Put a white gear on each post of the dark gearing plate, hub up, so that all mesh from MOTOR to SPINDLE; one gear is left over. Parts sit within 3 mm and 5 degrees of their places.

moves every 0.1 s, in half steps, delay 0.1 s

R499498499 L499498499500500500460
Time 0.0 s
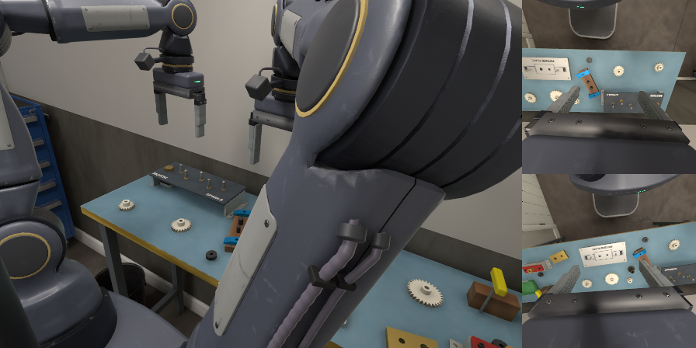C527 R515557363500600500417500555110e520506285 L459558411500600500417500555110e397507364

R507502499 L499506499500500500460
R516508499 L497518503500500500460
R535520501 L494538509
R558532504 L492560514500500500460
R575542507 L487580518500500500460
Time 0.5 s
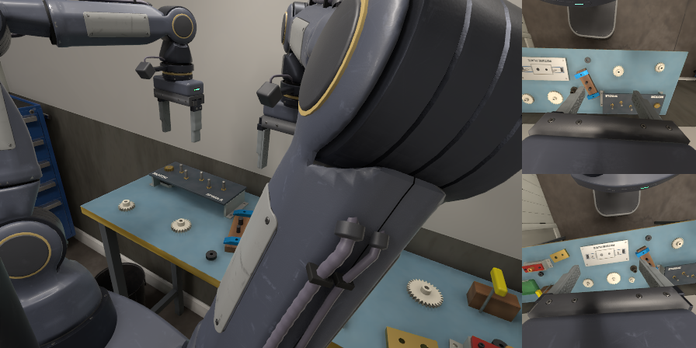C527 R523561363500600500417500555110e521506285 L458566413500600500417500555073e397507365

R585546505 L486590523500500500464
R591550505 L485596524
R592550507 L486596523501500499500
R593550508 L487598524
R592550510 L487598524
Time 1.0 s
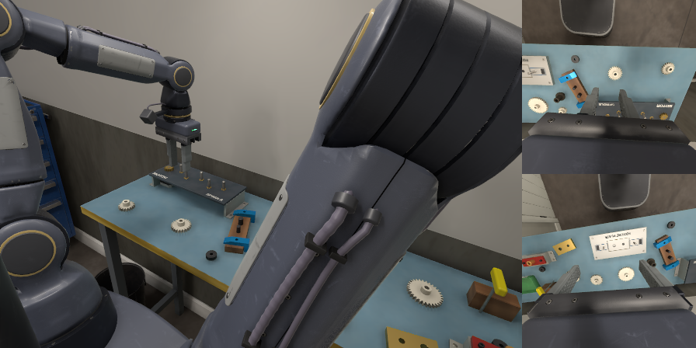C527 R547575366499600500417500555110e525508291 L455592420500600500417500555037e400508370

R591550508 L487594521
R592550507 L489592517
R592550507 L490588513
R591550508 L492582509
R591550508 L496574504
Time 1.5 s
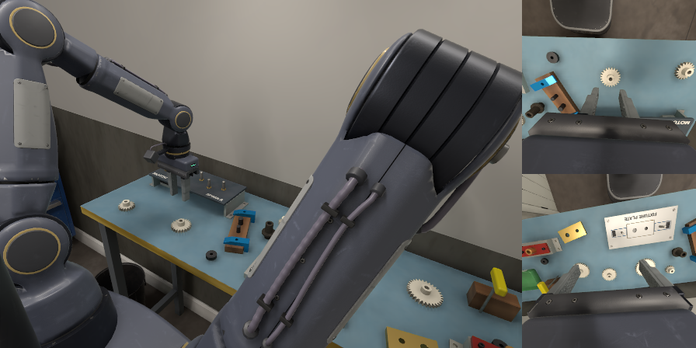C527 R572589369499600500417500555110e534514302 L452617424500600500417500555037e408512380

R593550508 L499564501
R593550508 L497546500
R591550508 L499528499
R586548507 L500514497
R586548507 L500506497
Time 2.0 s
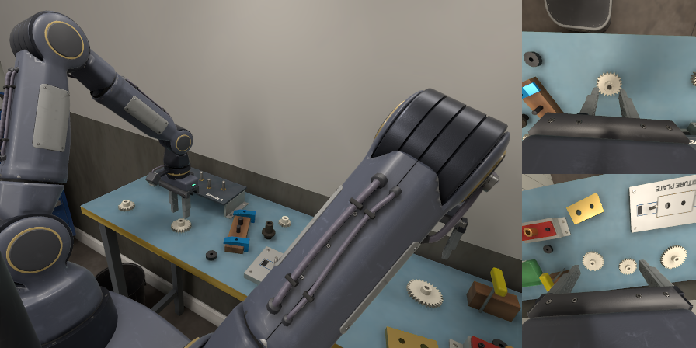C527 R597603371499600500417500555110e547527314 L452629425500600500417500555037e412515385

R574540505 L499500499
R561532504
R541520504
R525514503
R513508501
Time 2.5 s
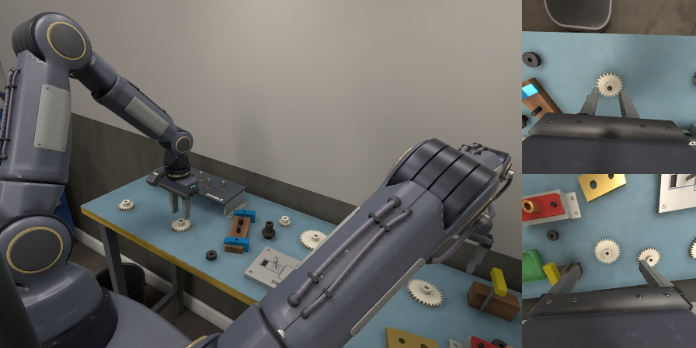C527 R612611373499600500417500555110e555539320 L452629425500600500417500555037e412515385

hold
R499498499
hold
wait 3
R497496497
L497498497
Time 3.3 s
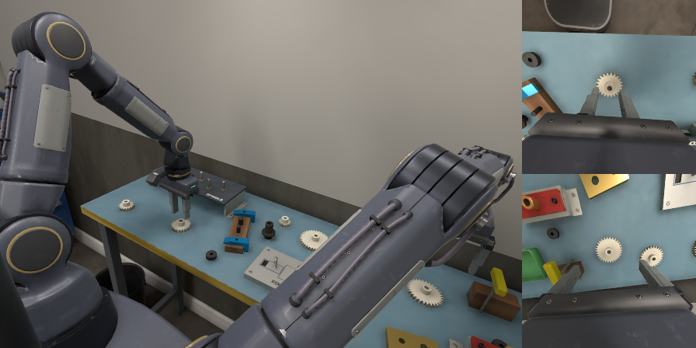C527 R613611373500600500417500555110e555539321 L452629425500600500417500555037e412515385

hold
hold
L499500499
L499508499
L497518500
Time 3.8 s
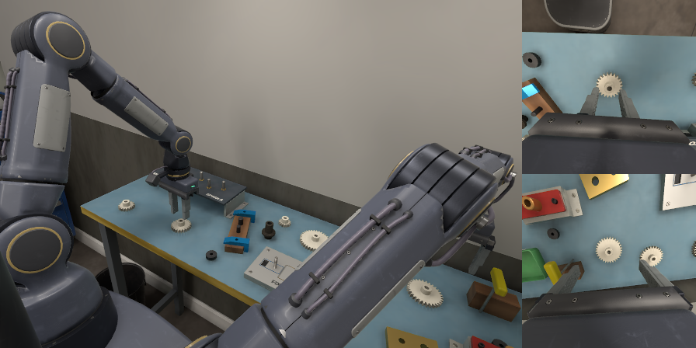C527 R613611373500600500417500555110e555539321 L452629425500600500417500555037e412515386

L497526500
L500530500
L499526499
L497520500
L497510500500502500500
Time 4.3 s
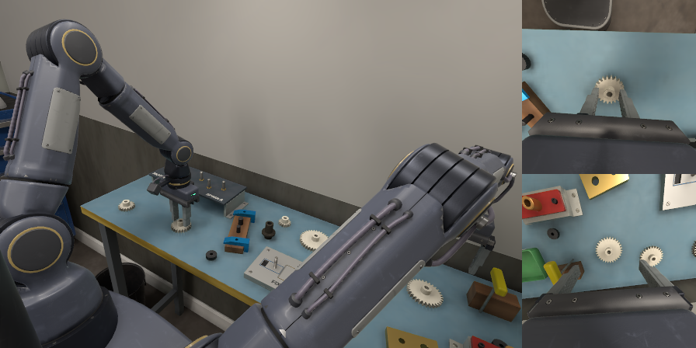C527 R613611373500600500417500555110e555539321 L452636425500600500417500555037e415518389

L499502499
hold
L499498499500500500478
hold
hold
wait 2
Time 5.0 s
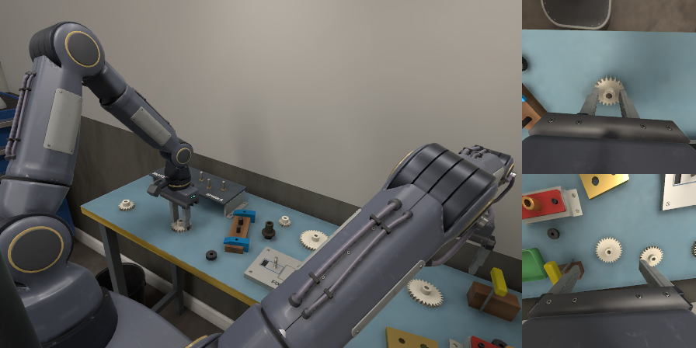C527 R613611373500600500417500555110e555539321 L452637425500600500417500556024e415518390

hold
hold
hold
L499486499
L499470499
L499442499
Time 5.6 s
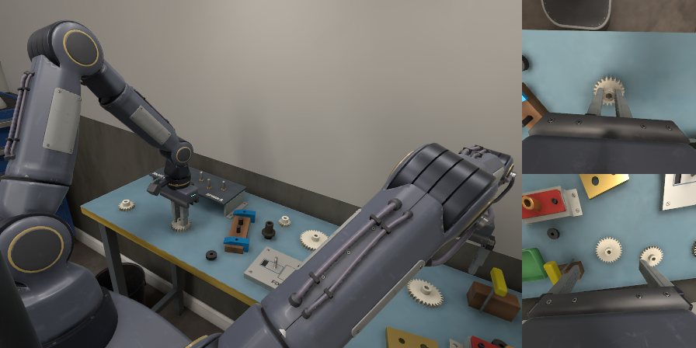C527 R613611373500600500417500555110e555539321 L452634425500600500417500556020e414517388

L501418501
L510402513500498500500
L523404525500496500500
L540428548500492500500
L555452569500490500500
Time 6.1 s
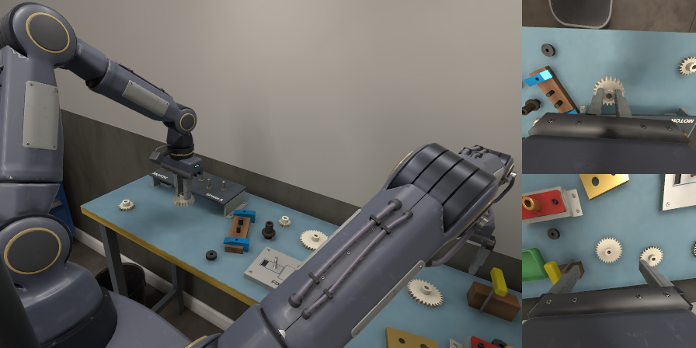C527 R613611373500600500417500555110e555539321 L457611431500600500415500553020e410513382

L564476580500490500500
L567492583500492500500
L564500580503492500500
L560500576503492500500
L548502562501494499500
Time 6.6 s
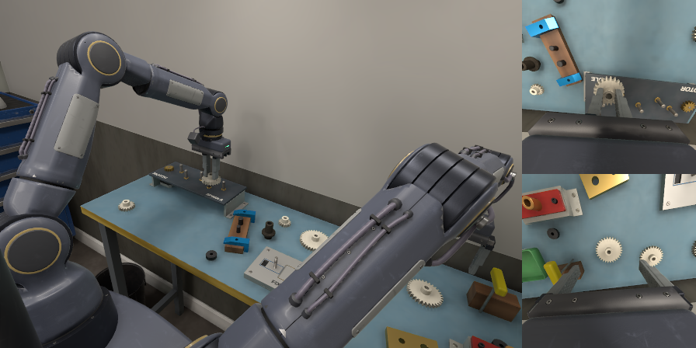C527 R613611373500600500417500555110e555539320 L474609453499600500411500546020e427524395

L536508547
L521512527501498499500
L509516508
L500510500
L497504500
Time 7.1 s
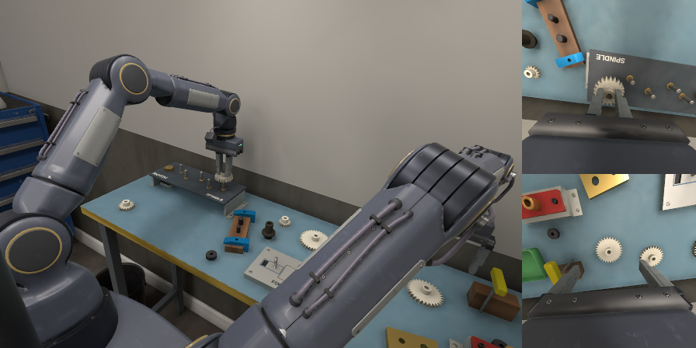C527 R613611373500600500417500555110e555539320 L480612459500600500410500544020e433531400

L497500500
hold
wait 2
L499502499
L499506499
L497508500500502500500
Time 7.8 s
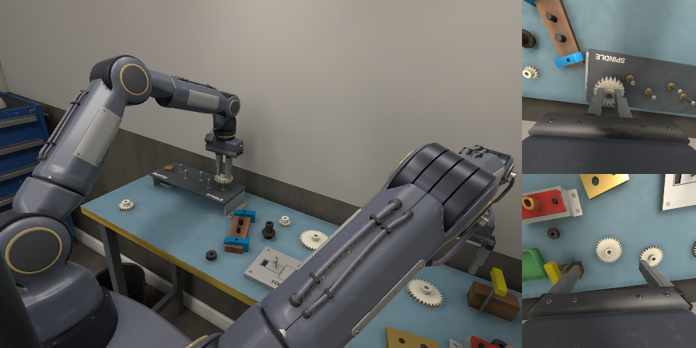C527 R613611373500600500417500555110e555539320 L480613460500600500410500545020e433531400

L497508500
L499510499
L499510499
L499510499
L499510499
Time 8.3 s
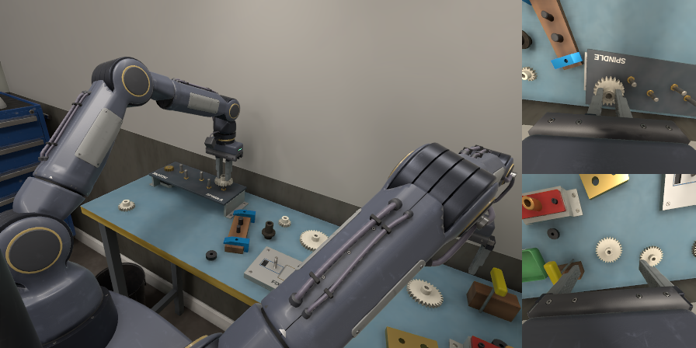C527 R613611373500600500417500555110e555539320 L480616460500600500411500545020e433532401

L499510499
L499508499
L497508497
L497508497
L499508499
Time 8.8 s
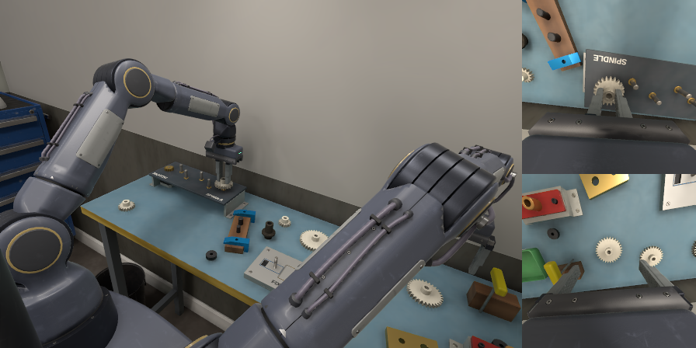C527 R613611373500600500417500555110e555539320 L480618460500600500411500545020e433533402

L499510499
L499510499
L499508499
L499508499
L499508499
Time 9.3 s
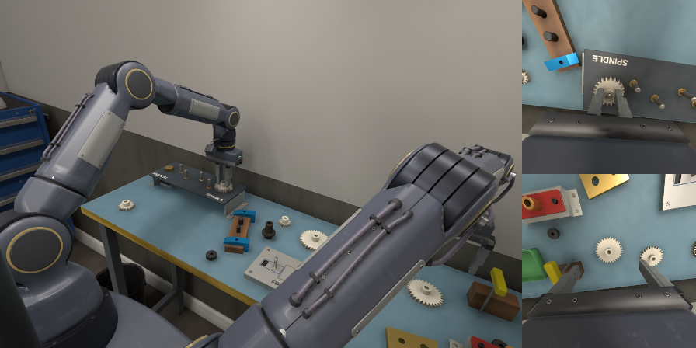C527 R613611373500600500417500555110e555539320 L480621460500600500411500545020e434534402

hold
hold
L499502499500500500510
hold
hold
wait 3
